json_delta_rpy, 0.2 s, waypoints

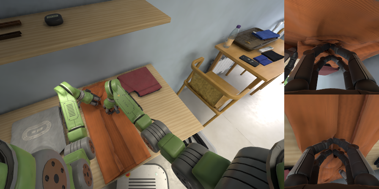R 487 209 31, 1 26 -97, -53 82 21, 0, tips 18 -2 146, 18 8 148, -18 9 148, -18 -7 148. L 561 318 40, 36 -28 -89, 61 79 -1, 0, tips 18 3 148, 18 -11 148, -18 -5 147, -18 3 147. Base. Head 0 54. Camera 106 2 745, 58 0 -81, 0 -100 0

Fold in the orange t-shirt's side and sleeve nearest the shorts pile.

{"right": {"position": {"x": 0.1, "y": 0.0, "z": 0.0}, "thumb": {"thumb_x": 0.3, "thumb_y": 32.6, "thumb_z": -24.8}, "index": {"index_x": 0.0, "index_y": -49.1, "index_z": -41.5}, "middle": {"middle_x": 0.0, "middle_y": -50.0, "middle_z": -42.6}, "ring": {"ring_x": 0.0, "ring_y": 51.4, "ring_z": -45.5}}, "left": {"position": {"x": -0.2, "y": 1.0, "z": 1.1}, "thumb": {"thumb_x": 0.0, "thumb_y": -36.8, "thumb_z": -29.0}, "index": {"index_x": 0.0, "index_y": 49.9, "index_z": -41.2}, "middle": {"middle_x": 0.0, "middle_y": 45.9, "middle_z": -39.8}, "ring": {"ring_x": 0.0, "ring_y": -46.9, "ring_z": -42.8}}, "base": {"forward": -0.1, "left": 0.0, "turn_left": 0.0}}
